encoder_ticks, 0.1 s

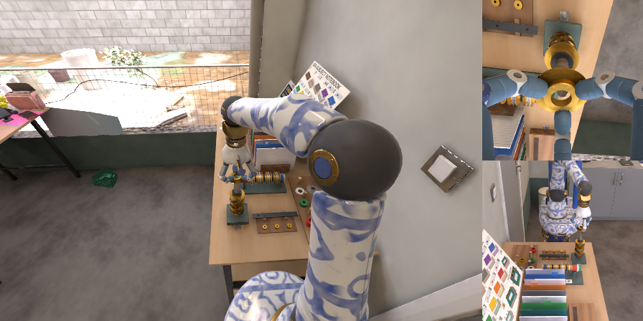R joints 4 16 28 97 -7 69 -42, 473 139 243, 0 1 -100, 38 92 1, 30, tips 0 -25 131, 19 11 131, -19 11 131. Torso joints 504. Base. Camera 23 147 735, 74 -4 -68, -5 -100 0
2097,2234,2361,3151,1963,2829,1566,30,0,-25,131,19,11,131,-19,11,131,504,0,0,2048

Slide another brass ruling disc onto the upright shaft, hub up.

2096,2238,2360,3159,1961,2818,1567,15,0,-18,128,9,6,125,-9,6,126,504,0,0,2048
